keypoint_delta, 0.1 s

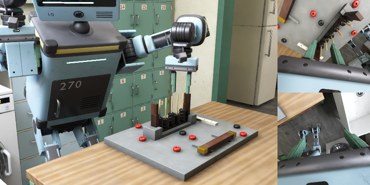R -376 176 962, 0 100 0, -84 0 -55, 110. L 156 291 1110, 0 100 -1, -94 0 33, 40. Base. Camera 476, 0 26 96, 100 -1 0

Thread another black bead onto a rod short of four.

R500500500 L506526476495499480502501520 B500500500
